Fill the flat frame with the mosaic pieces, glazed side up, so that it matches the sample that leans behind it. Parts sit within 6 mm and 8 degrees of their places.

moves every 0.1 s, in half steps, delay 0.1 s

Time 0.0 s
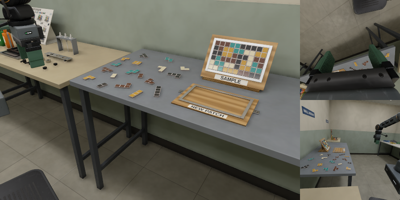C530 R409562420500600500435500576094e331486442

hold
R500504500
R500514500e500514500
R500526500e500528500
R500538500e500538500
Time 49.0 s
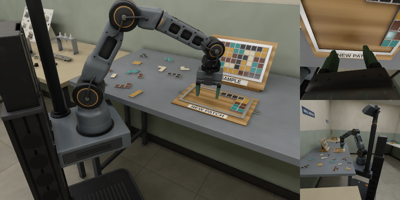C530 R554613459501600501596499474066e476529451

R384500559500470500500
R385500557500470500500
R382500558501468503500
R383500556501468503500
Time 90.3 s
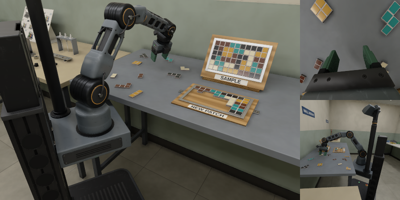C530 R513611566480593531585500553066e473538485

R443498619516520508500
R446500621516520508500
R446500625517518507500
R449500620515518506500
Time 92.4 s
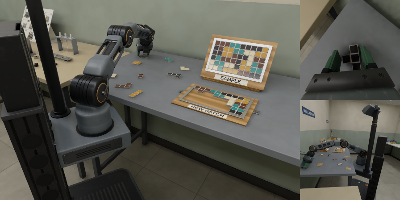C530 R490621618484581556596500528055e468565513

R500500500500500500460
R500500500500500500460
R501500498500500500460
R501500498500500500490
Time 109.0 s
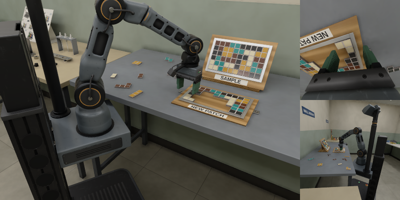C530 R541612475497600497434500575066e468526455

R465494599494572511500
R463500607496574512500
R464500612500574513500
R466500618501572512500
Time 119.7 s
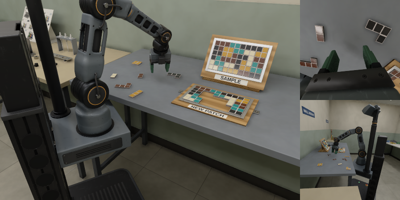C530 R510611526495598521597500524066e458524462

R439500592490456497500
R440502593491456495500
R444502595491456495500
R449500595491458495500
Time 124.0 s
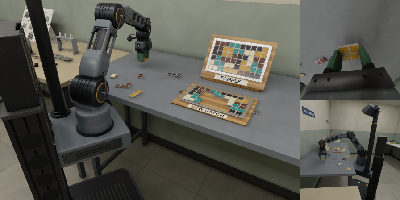C530 R497613563500600501546499589048e462537489

R583500397498504499500
R583500397498504499500
R583500397498504499500
R583500397500504500500
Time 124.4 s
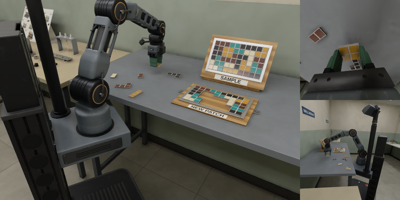C530 R513613543500600501548500588048e465532480

R583500397500504500500
R582500398498504499500
R584500399
R585500397498504499500
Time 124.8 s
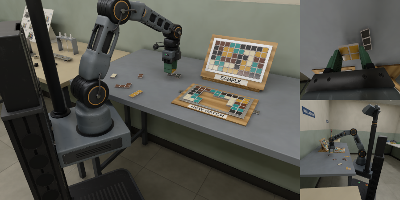C530 R533613517499600501551500586048e471530469

R582500398
R582502398498504499500
R582508398498504499500
R584514399498504499500
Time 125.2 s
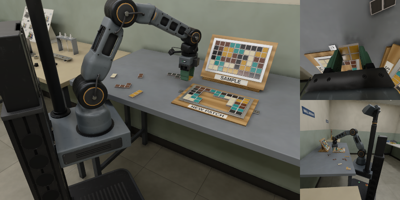C530 R551613495499600500553500584048e478532463

R574520410500504500500
R562522424
R546520447
R529516466498502499500
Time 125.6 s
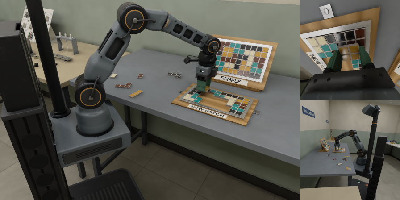C530 R564618478499600501555500584048e488537458

R512508486
hold
hold
R500500500
hold
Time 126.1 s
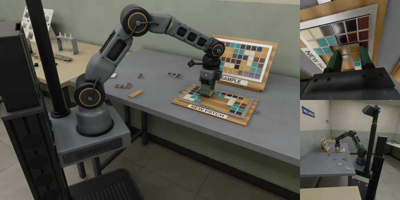C530 R566619476499600500556500583048e489537458

hold
R502502501
R503506499
R501508498
R500508500
R500506500501498498500
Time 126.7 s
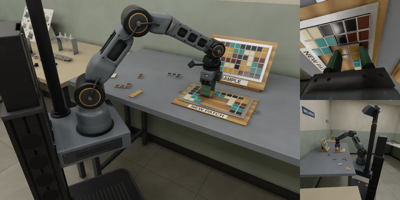C530 R566620476499600500556501583048e490538458

R500504500
R500500500500500500500
R500500500
hold
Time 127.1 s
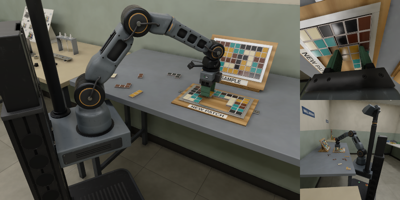C530 R566621476500600500555500583048e489538458

hold
R499500502
R499500502500500500514
R499500502500500500506
hold
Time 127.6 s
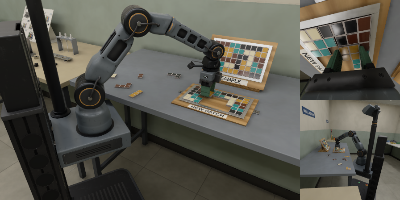C530 R566621476500600500555500583048e489538458

hold
hold
hold
hold
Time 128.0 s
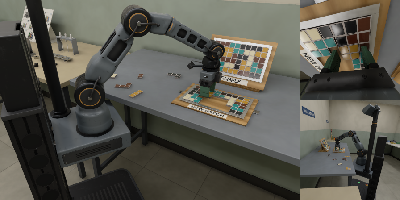C530 R566621476500600500555500583054e489538458

hold
R500486500
R497472501500500500512
R484464505500498500500
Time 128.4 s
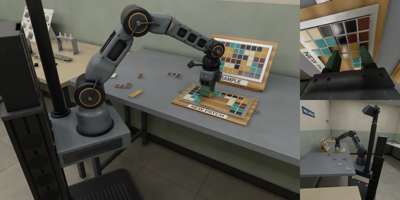C530 R566618476500600500555500583054e488537458

R463466510500496500500
R431476520500492500500
R399488529500488500500
R386496533500486500500
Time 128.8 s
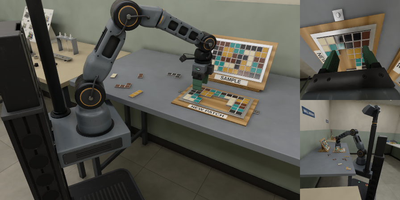C530 R551613480500600500550500587066e476530457

R386500533500486500500
R383500534499488502500
R384500532501488503500
R384502532501486503500
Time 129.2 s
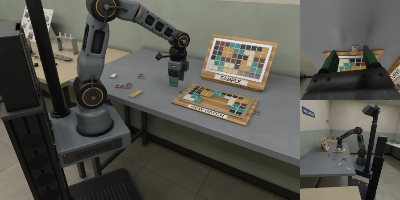C530 R526613488500600500541500591066e458523454

R386502533499486502500
R386500533499486502500
R383500534502486501500
R386500533502486501500
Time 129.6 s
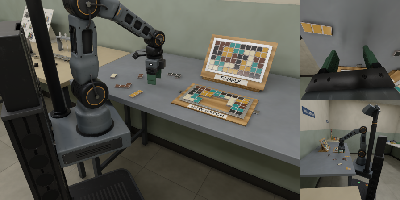C530 R501613495501600500531500595066e444522447

R386502533501486503500
R397510530501488503500
R413516525501490503500
R436518519
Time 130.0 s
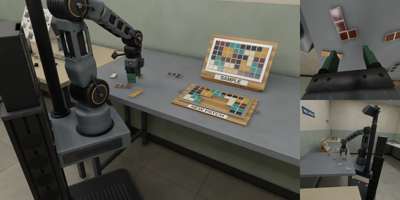C530 R478615502501600500522500598066e439522440

R462514512499496502500
R483508507
hold
R500500500502500501500
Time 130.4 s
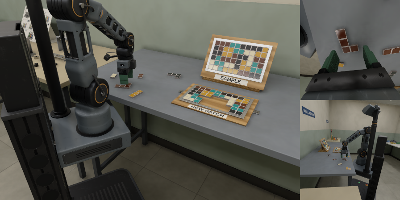C530 R473617504500600499520501598066e439522440

hold
R500502500
R500512500500498500500
R500522500500496500500
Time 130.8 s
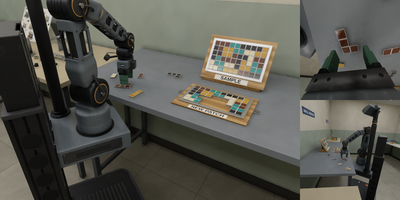C530 R473618504500600500520500598066e439522440

R500526500
R498524499500498500489
R500518500
R500510500500500500500
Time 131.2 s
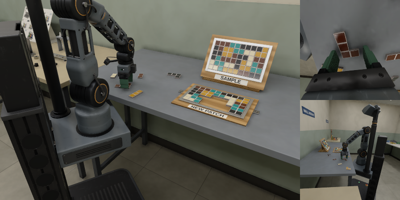C530 R473623504500600500518500598062e441522443

hold
R500500500
R500500500500500500460
R500500500500500500460
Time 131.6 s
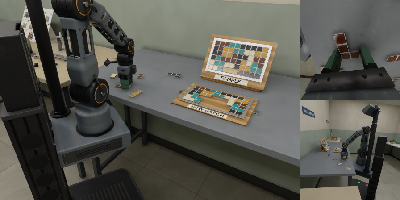C530 R473623504500600500518500598049e441522444

R500500500500500500460
R500500500500500500490
R500500500500500500490
R500500500500500500490
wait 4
R500486500
R503472499
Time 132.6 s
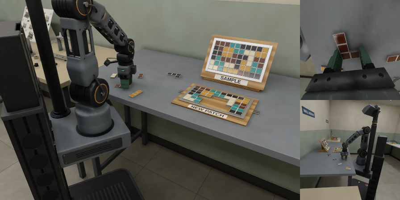C530 R473622504500600500518500598048e441522443

R517466493500502500500
R539464486500506500500
R573468472500510500500
R604474459498512499500
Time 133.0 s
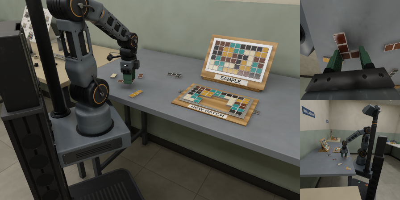C530 R479615501500600501521500598048e439522440

R618486455498514499500
R621494454498514499500
R621500454498514499500
R620500456499514497500
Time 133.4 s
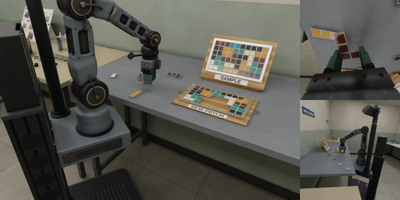C530 R508613490499600500533500595048e446522449

R621500454499514497500
R621500454499514497500
R621502453498514499500
R618502455498514499500
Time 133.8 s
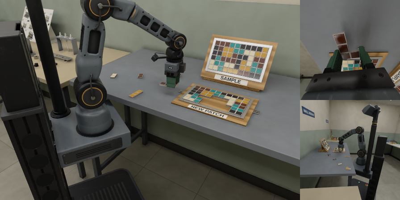C530 R531613481499600501541500591048e458523453

R621508454499514497500
R620516456499514497500
R608522461500514500500
R593524465500512500500
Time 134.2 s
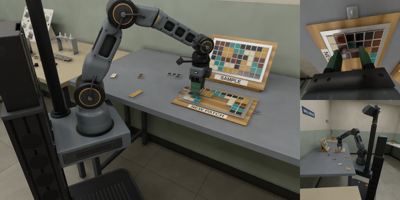C530 R559615470499600500552500585048e482533455

R565520475499508497500
R540516487
R518510496
R505504498
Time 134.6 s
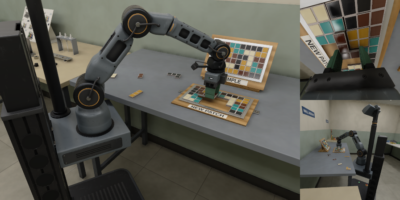C530 R569619466500600500555500583048e490538455

hold
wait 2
R501502503500502500500
R501504503
R500506500
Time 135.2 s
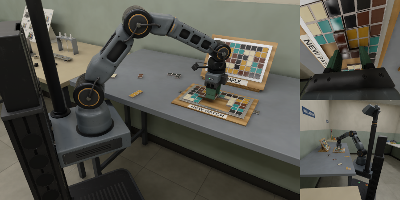C530 R569619466500600500556500583048e491538455

R500508500
R500508500
R500506500
hold
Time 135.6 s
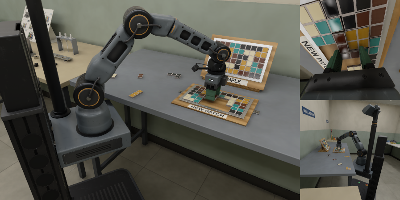C530 R569621466500600500556500583048e491539455

R500502500
hold
hold
hold
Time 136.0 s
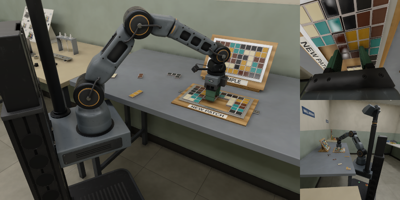C530 R569621466500600500556500583048e491539455

R499500502500498500514
R499500502500498500506
hold
hold
hold
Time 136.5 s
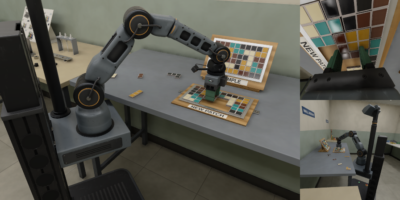C530 R569621467500600500555500584053e491539455

hold
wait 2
R498486499
R497472501500500500512
R484464510500498500500
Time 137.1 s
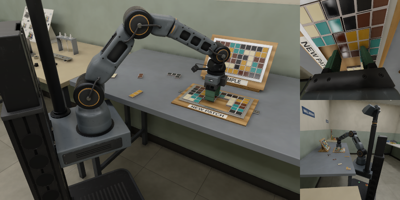C530 R569619466500600500555500584054e490538455

R464466522500496500500
R430476540500494500500
R402488555500490500500
R388496564500490500500
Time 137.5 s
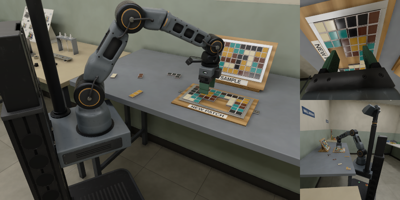C530 R557613473500600500552500586066e478530456

R385500565501490503500
R386500563501488503500
R388500564500488500500
R387500565500490500500
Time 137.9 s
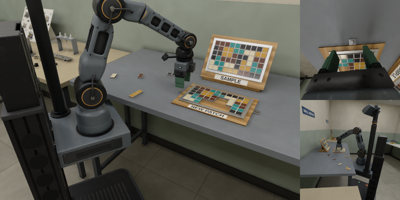C530 R536613486500600500545500589066e465525456

R387500565501490503500
R385500565501488503500
R385500565501488503500
R385500566501488503500
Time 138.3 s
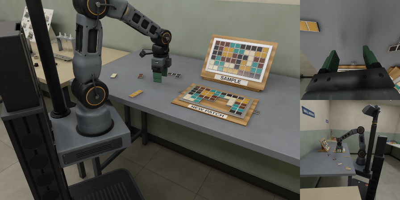C530 R508613502500600500536500593066e449522453

R387502565501488503500
R385502566502490501500
R387500565502490501500
R387498565501488503500
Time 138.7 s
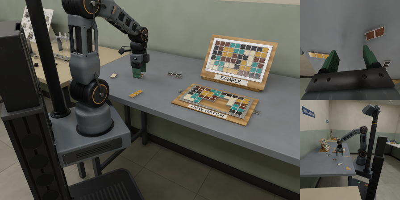C530 R486613515501600500530500596066e446522452

R387500565501488503500
R398508558501490503500
R411516551499492502500
R438518538501494503500
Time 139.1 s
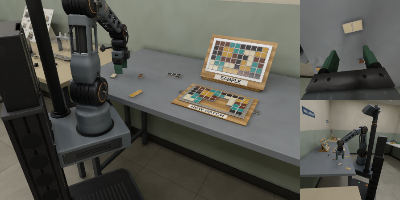C530 R462613528500600500521500598066e445522456

R463516524
R483508511
R495502504500500500500
hold
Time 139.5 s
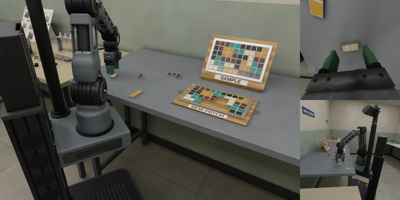C530 R453617534500600500519500598066e444523461

hold
R502512501
R502524501
R502528501
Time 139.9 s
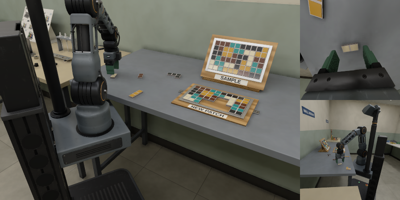C530 R453618534500600500519500598066e445523463

R503524499500498500489
R503516499
R500510500
hold
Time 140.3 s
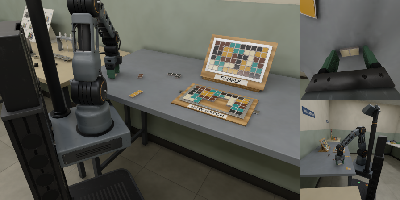C530 R453623534500600500518500598066e445524465

hold
R500500500500500500460
R500500500500500500460
R500500500500500500460
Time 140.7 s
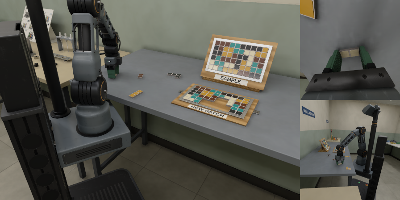C530 R453623534500600500518500598048e445524465

R500500500500500500490
R500500500500500500490
R500500500500500500490
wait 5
R500486500
R504472497
R516464490500496500500
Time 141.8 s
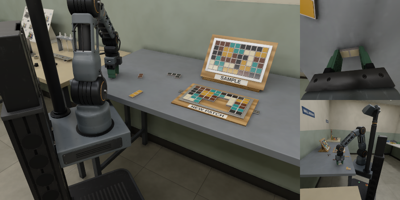C530 R453621534500600500518500598048e445523463

R534464477500490500500
R566468455500480500500
R594474436500472500500
R605486428500468500500
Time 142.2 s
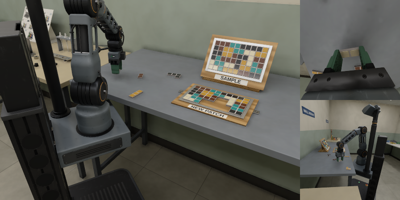C530 R464614527499600500507500600048e445522454

R608496427499468497500
R608500427499468497500
R608500427499466497500
R607500429499466497500
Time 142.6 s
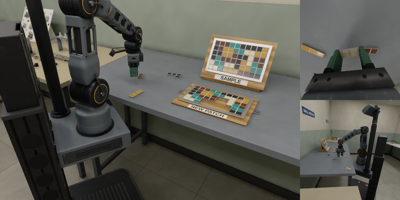C530 R487613511499600501482499598048e445522449

R609502428499468497500
R609502428496468498500
R609500428496468498500
R609500428499466497500
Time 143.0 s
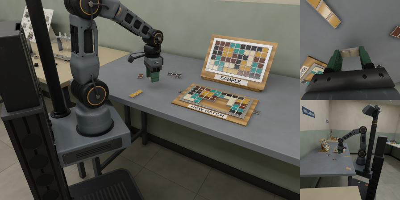C530 R511613495499600500459500591048e451522452

R608500426499466497500
R608500427499468497500
R609502428498468499500
R612508427498468499500
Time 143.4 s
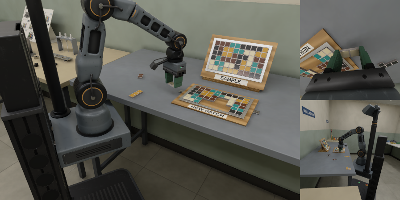C530 R531613481500600500440499580048e460524454

R606516431499468497500
R597522435499470497500
R585524445498474499500
R560522462498482499500
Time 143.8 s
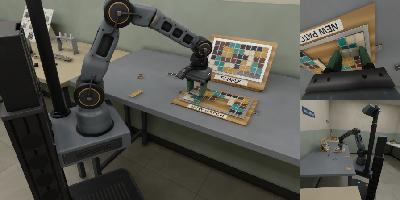C530 R556616463499600500421499561048e481532452

R536516478499490497500
R518508491
hold
R500502500500500500500
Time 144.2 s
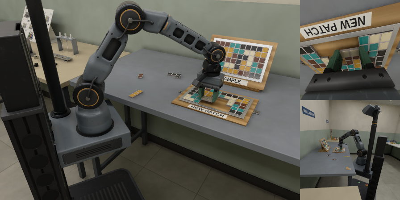C530 R563619459500600500417500556048e485534452

hold
hold
R500502500
R499504502500498500500
R499508502
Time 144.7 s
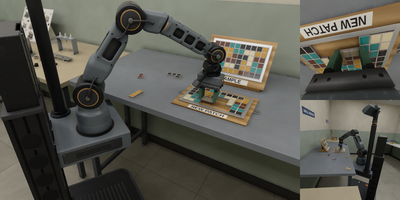C530 R563619459500600500417500555048e485534452

R500510500
R500508500
R500504500
hold
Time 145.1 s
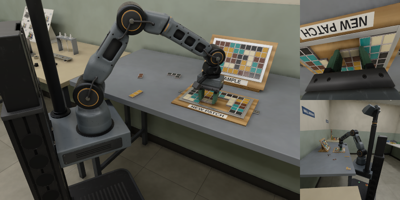C530 R562621459500600500417500555048e486534452

R500500500
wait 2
R501500503
R500500504500500500514
R500500504500500500506
hold
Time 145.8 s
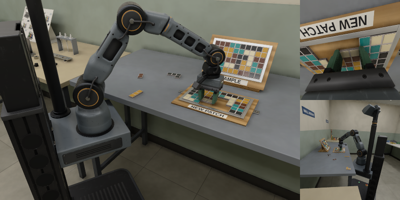C530 R562621460500600500417500555048e486534452

hold
hold
hold
hold
